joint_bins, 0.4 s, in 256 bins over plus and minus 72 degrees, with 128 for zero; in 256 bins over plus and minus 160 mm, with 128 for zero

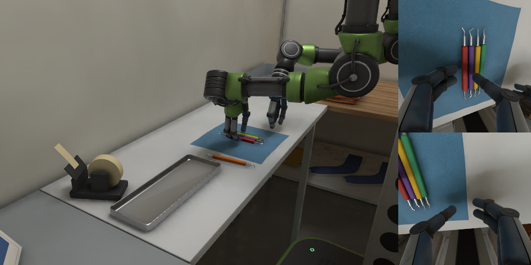R joints -34 -14 105 36 -73 114, 315 9 43, -1 0 -100, 8 -100 0, 30, tips 0 -24 146, 12 23 146, -12 23 146. L joints 13 -12 95 58 -98 76, 375 147 33, 2 -33 -94, -2 -94 33, 27, tips 0 23 145, 12 -21 147, -12 -21 147. Torso joints 727. Base. Camera -139 1041 470, 56 -73 -39, -79 -61 1

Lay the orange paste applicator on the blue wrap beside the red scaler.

128 128 128 128 128 128 59 128 128 128 128 128 128 128 128 128 147 120 150 106 118 132 61 128 128 128 128 128 128 128 127 128 128 128 128 128
